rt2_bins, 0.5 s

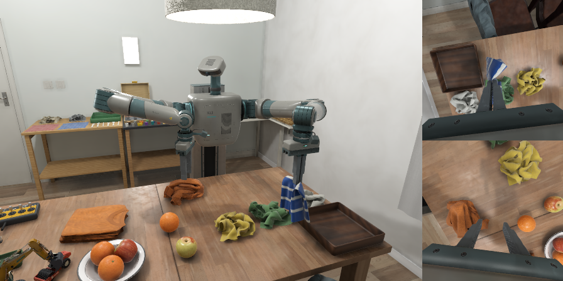R 429 -261 188, 0 0 -100, 87 -50 0, 60. L 734 115 246, 1 1 -100, 0 -100 -1, 4. Base. Camera 1499 -474 712, -91 28 -32, 29 96 0

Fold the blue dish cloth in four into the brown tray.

0 128 128 128 128 128 128 135 144 128 102 128 128 128 243 128 128 128
